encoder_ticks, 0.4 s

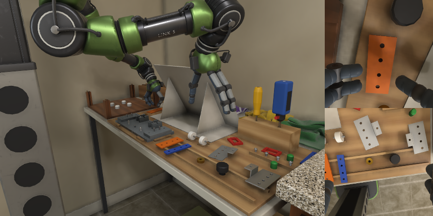R joints 27 -20 121 38 -110 74, 328 -274 205, 9 -4 -100, -3 -100 4, 126, tips 0 -75 146, 12 74 147, -12 74 147. L joints 22 18 51 41 -81 67, 517 316 37, 0 -2 -100, 18 -98 2, 41, tips 0 29 129, 12 -28 131, -12 -28 131. Torso joints 845. Base. Camera -106 -692 366, 53 80 -28, 82 -57 -5
2356,1823,3423,2485,796,2886,126,0,-75,146,12,74,147,-12,74,147,2296,2250,2624,2513,1128,2814,41,0,29,129,12,-28,131,-12,-28,131,845,0,0,2048

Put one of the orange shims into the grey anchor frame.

2356,1823,3424,2485,796,2886,126,0,-75,146,12,74,147,-12,74,147,2296,2267,2570,2517,1156,2790,41,0,30,129,12,-28,130,-12,-28,130,845,0,0,2048
